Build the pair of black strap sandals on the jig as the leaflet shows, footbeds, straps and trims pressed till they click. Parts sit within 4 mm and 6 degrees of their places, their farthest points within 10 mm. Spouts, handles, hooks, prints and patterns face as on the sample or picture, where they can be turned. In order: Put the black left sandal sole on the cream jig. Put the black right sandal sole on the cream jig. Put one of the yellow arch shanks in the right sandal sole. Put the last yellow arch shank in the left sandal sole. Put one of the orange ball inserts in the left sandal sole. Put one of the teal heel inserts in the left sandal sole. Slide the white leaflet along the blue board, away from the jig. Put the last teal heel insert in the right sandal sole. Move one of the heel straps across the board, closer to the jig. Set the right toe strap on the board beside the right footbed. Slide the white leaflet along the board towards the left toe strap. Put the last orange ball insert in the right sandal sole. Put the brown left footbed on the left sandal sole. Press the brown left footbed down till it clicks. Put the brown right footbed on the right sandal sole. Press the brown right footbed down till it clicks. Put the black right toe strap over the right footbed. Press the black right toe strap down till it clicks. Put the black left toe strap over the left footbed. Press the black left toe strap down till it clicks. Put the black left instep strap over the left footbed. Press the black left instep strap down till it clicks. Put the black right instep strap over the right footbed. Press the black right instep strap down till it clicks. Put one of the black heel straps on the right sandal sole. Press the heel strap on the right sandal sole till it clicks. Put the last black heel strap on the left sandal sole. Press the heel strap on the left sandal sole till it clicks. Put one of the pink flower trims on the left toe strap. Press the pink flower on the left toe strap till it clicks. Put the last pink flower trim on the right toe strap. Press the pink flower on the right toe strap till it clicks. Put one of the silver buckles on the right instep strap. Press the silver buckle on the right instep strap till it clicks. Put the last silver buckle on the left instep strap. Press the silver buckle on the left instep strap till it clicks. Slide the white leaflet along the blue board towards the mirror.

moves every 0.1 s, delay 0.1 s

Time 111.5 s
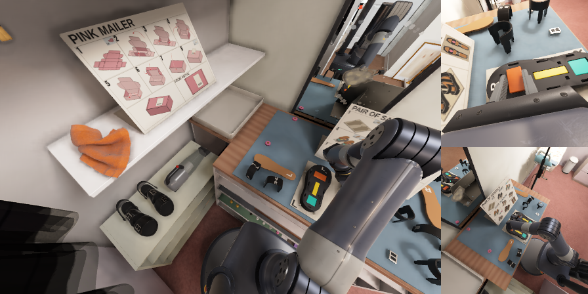C553 R654662307562562451443492418033e589558293

R500502497507500500500
R500502497506500500500
R500501498504500500500
R500500497
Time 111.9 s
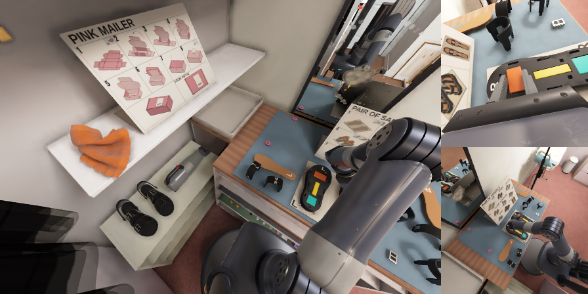C553 R654663307562566457443500418033e589556291

hold
R500500498
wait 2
R500500499500500500530
hold
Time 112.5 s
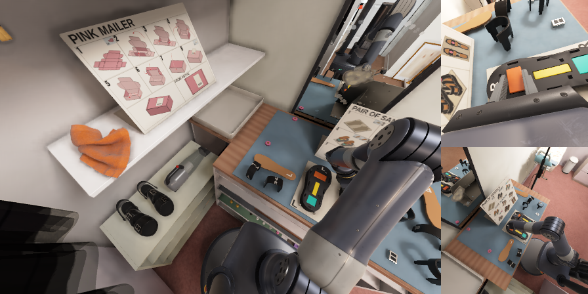C553 R654663306562566457443500418033e589556291

hold
hold
R501500499
hold
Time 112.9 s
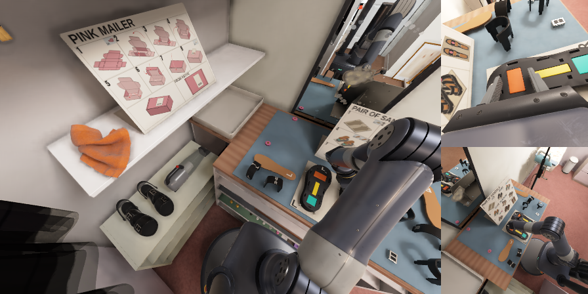C553 R654663306562566457443500418063e589556291

R496496501
R489489504501500501500
R476484510502500503500
R460484517504500506500
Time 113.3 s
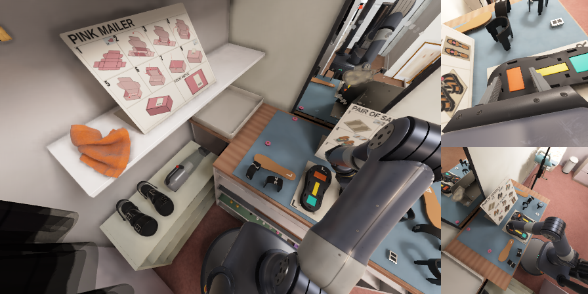C553 R651660308561567458443500418063e585553290

R449488522505500508500
R445492524505499508500
R444496525506499508500
R442499525506500509500
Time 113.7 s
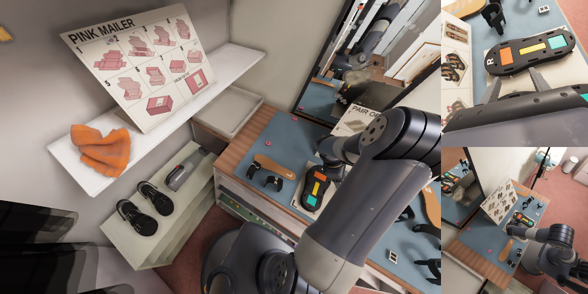C553 R629656317554576464444500417063e573546289

R443501525506500509500
R443502526506500509500
R443504525506500509500
R442507526506500509500
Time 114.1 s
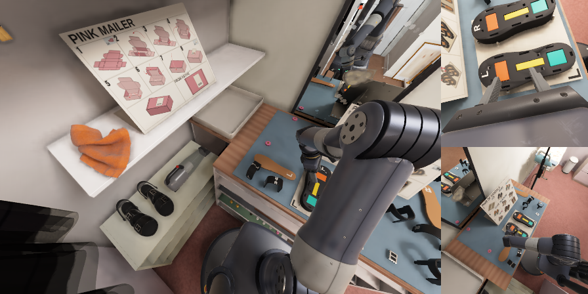C553 R604656328544585471444500417063e563544290

R444510525506500508500
R447514524506500508500
R457516519505500507500
R473517512503500505500
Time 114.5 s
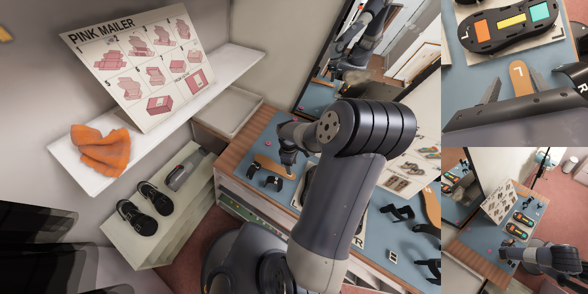C553 R581661339534592478445500417063e555546294

R487513506
R496506502501500501500
R499501499
hold
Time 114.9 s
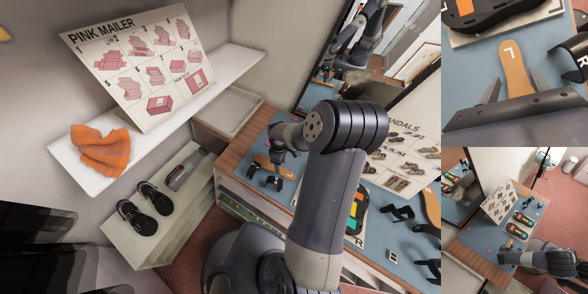C553 R576665341531593480445500417063e553548296

hold
R501508499
R502517499
R501517499
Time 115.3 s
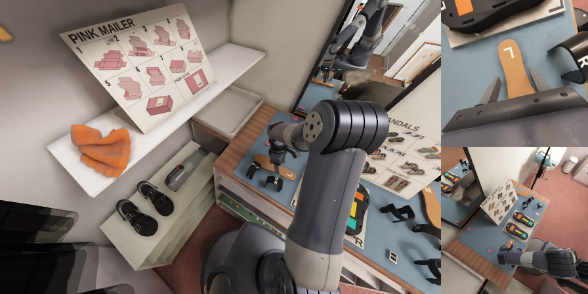C553 R576668341531593480445500417063e554550299

R501511499
R500505499
hold
hold
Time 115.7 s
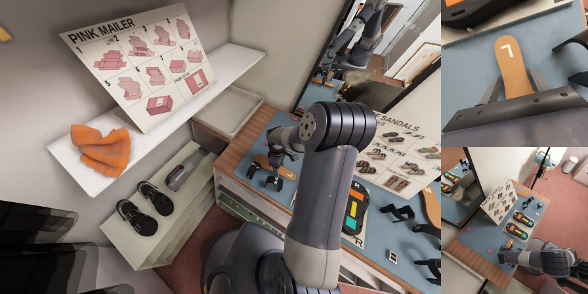C553 R576672341531593480445500417063e554552300

hold
R501499499500499500460
R501499499500499500460
R500499499501500500460
R500499499501500500460
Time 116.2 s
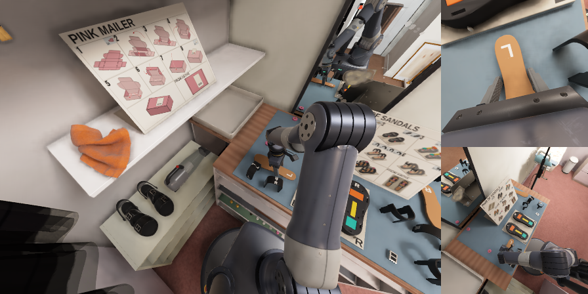C553 R576672341531593480446500416054e554552300

R500500499500500500490
R500500499500500500490
R502493498500502500490
R504482496501505501500
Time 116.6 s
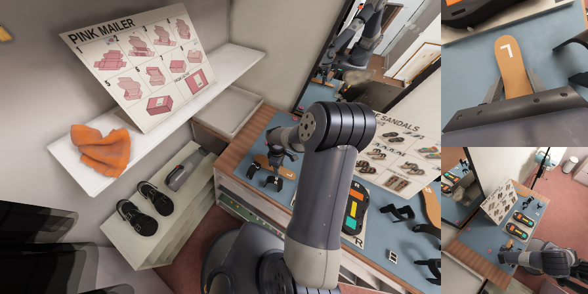C553 R576672341531593480445500417053e554551300

R509473491503512502500
R516471483505522503500
R521475479505530503500
R523482478504532503500
